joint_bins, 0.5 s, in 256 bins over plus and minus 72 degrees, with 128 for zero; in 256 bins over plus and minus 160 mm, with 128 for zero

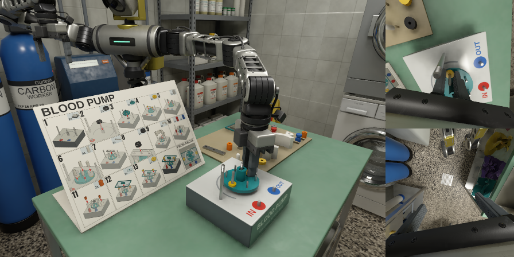R joints 122 52 -90 128 -59 98 -102, 295 -172 314, 0 0 -100, 0 100 0, 110. L joints 87 62 -100 48 98 -79 -71, 475 568 96, 0 0 -100, 83 55 0, 18. Torso joints 476. Base. Camera 1026 580 440, -88 -26 -40, -29 96 1

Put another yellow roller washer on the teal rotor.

128 128 128 128 128 128 128 255 129 128 128 129 127 127 128 76 128 128 128 128
